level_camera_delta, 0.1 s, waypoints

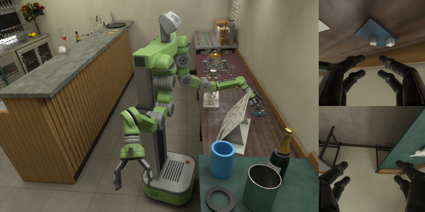R -142 650 496, 3 71 -71, 100 0 4, 99, tips 19 -58 147, 18 58 147, -18 58 147, -18 -58 147. L 744 939 1394, 54 64 -55, 71 0 71, 28, tips 18 22 146, 18 -22 147, -18 -22 146, -18 22 146. Base. Camera 1022, -4 53 85, 100 7 0

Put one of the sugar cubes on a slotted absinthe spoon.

R500499501500499500501t500500500i500500500m500500500r500500500 L507534494500500500499t500499500i500500500m500500500r500499500 B500499500
